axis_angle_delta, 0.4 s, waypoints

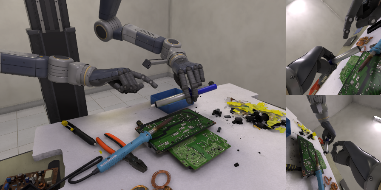R 304 135 140, 59 36 -72, 34 70 63, 0, tips 33 78 95, 29 110 121, 5 40 64, -10 38 59, -22 37 55. L 375 273 133, 60 -9 -79, -69 43 -58, 0, tips 15 -41 123, 24 -53 125, 5 -50 122, -10 -43 56, -22 -42 51. Camera 749 -110 372, -79 47 -40, 52 85 -3

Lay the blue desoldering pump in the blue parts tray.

right position: -0.1 0.0 0.0; thumb: 0.0 0.0 0.0; index: 0.0 0.0 0.0; middle: 0.0 0.0 0.0; ring: 0.0 0.0 0.1; little: 0.1 0.0 0.0
left position: -12.3 9.8 -1.6; rotation: 0.19 0.60 0.78 22.6; gripper: 0.0; thumb: 0.2 -1.1 -0.4; index: -0.3 1.0 -0.4; middle: 0.0 0.7 -0.4; ring: 0.0 0.0 0.0; little: 0.1 0.1 0.0
